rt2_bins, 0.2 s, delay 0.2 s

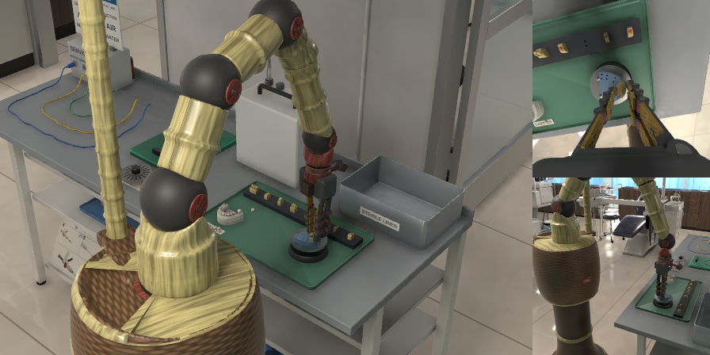R 523 257 89, -1 -1 -100, 19 -98 1, 25. Base. Camera -417 -1181 1355, 41 74 -54, 88 -48 0

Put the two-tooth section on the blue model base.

0 131 143 132 128 128 100 192 128 128 128
